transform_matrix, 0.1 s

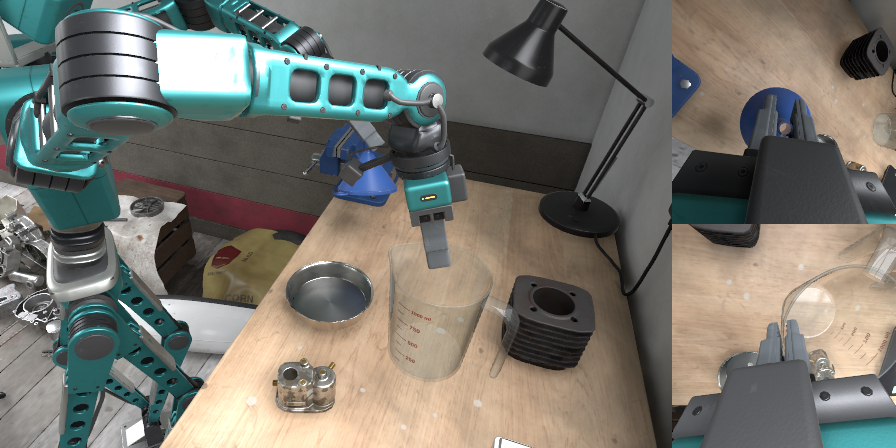R 474 -510 212, 18 -23 -96, -49 -86 12, 8. L 560 -179 209, 48 -47 -74, -30 -88 37, 18. Camera 144 -883 600, 36 73 -58, 91 -42 2
right matrix: 0.854 -0.489 0.178 0.474 -0.446 -0.864 -0.235 -0.510 0.268 0.121 -0.956 0.212; gripper: 0.008
left matrix: 0.822 -0.303 0.482 0.560 -0.047 -0.879 -0.474 -0.179 0.567 0.367 -0.737 0.209; gripper: 0.018

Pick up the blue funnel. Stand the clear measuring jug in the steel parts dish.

right matrix: 0.873 -0.451 0.188 0.460 -0.408 -0.884 -0.227 -0.459 0.268 0.121 -0.956 0.212; gripper: 0.005
left matrix: 0.865 -0.172 0.471 0.570 0.147 -0.812 -0.565 -0.180 0.480 0.558 -0.677 0.225; gripper: 0.011
